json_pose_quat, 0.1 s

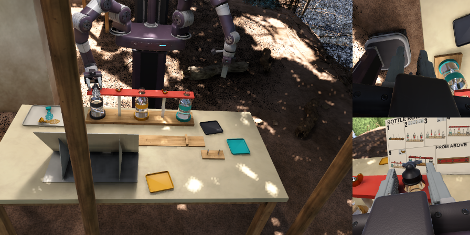R 452 -299 206, 97 25 0, 25 -97 -1, 48. L 324 433 249, 1 0 -100, 94 -35 0, 24. Base. Camera 1772 -53 1071, -77 13 -62, 8 99 10
{"right": {"position": [0.452, -0.299, 0.206], "rotation": [0.090, -0.704, -0.085, -0.700], "gripper": 0.048}, "left": {"position": [0.324, 0.433, 0.249], "rotation": [0.002, 0.820, 0.572, 0.002], "gripper": 0.024}, "base": [0.000, 0.000, 0.000]}

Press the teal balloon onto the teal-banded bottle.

{"right": {"position": [0.453, -0.299, 0.206], "rotation": [0.090, -0.702, -0.085, -0.701]}}
